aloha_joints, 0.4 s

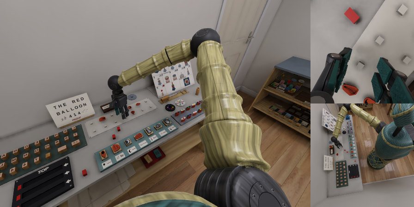R joints 116 46 44 102 105 61 -56, 744 -295 59, -1 1 -100, 98 20 0, 49. Torso joints 628. Base. Head -40 40. Camera 116 -55 682, 59 -49 -65, -64 -77 0
[2.026, 0.797, 0.766, 1.786, 1.825, 1.062, -0.983, 0.44, 0.628, 0.000, 0.000, 0.000, -0.696, 0.701]

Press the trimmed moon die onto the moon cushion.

[1.969, 0.816, 0.788, 1.591, 1.868, 1.095, -1.291, 0.44, 0.628, 0.000, 0.000, 0.000, -0.696, 0.701]
